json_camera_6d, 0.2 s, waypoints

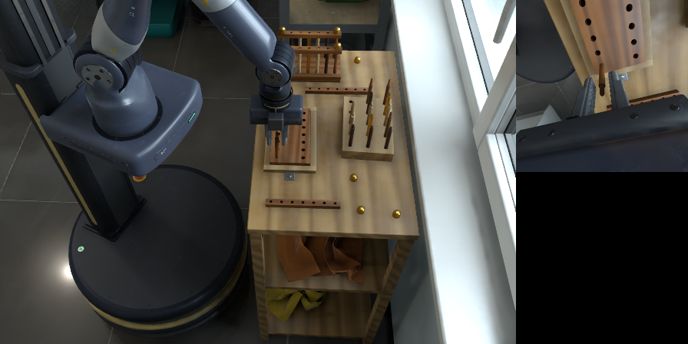R 43 -75 1180, 4 60 80, 100 2 -7, 22. Base. Camera 992, -4 -60 -80
{"arm": {"position": [0.043, -0.075, 1.180], "rotation": [0.058, -0.800, 0.597, 0.998, 0.023, -0.067], "gripper": 0.022}, "base": [0.000, 0.000, 0.000]}

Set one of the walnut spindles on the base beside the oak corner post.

{"arm": {"position": [0.042, -0.097, 1.151], "rotation": [0.059, -0.800, 0.597, 0.997, 0.023, -0.068], "gripper": 0.022}, "base": [0.000, 0.000, 0.000]}
